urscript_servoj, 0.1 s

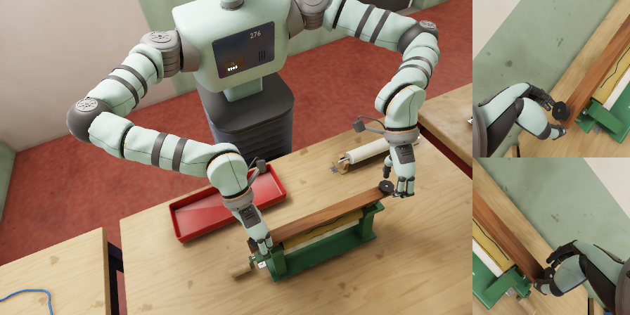R joints 92 60 -90 101 79 -65 88, 569 -167 200, 1 0 -100, 100 7 1, 36, tips 17 15 104, 19 64 105, 3 65 105. L joints 67 54 -54 99 78 -84 72, 570 172 201, 1 0 -100, -98 18 -1, 38, tips 10 -14 104, 17 -65 106, 3 -65 105. Torso joints 291. Base. Camera 777 -208 796, -60 9 -80, 34 93 -15
servoj([1.6128, 1.0472, -1.5759, 1.7583, 1.3732, -1.1378, 1.5289]) # right
rq_move(140) # right
set_thumb([0.017, 0.015, 0.104]) # right
set_index([0.019, 0.064, 0.105]) # right
set_middle([0.003, 0.065, 0.105]) # right
servoj([1.1641, 0.9494, -0.9347, 1.7335, 1.3593, -1.4661, 1.2550]) # left
rq_move(135) # left
set_thumb([0.010, -0.014, 0.104]) # left
set_index([0.017, -0.065, 0.106]) # left
set_middle([0.003, -0.065, 0.105]) # left
set_torso([0.291])
set_base([0.000, 0.000, 0.0000])

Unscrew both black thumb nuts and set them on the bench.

servoj([1.6089, 1.0648, -1.5763, 1.7617, 1.3824, -1.1391, 1.5288]) # right
rq_move(167) # right
set_thumb([0.012, 0.019, 0.105]) # right
set_index([0.018, 0.059, 0.105]) # right
set_middle([0.003, 0.060, 0.105]) # right
servoj([1.1689, 0.9360, -0.9375, 1.7376, 1.3606, -1.4669, 1.2510]) # left
rq_move(169) # left
set_thumb([0.012, -0.020, 0.104]) # left
set_index([0.017, -0.059, 0.106]) # left
set_middle([0.004, -0.060, 0.105]) # left
set_base([0.000, 0.000, -0.0001])
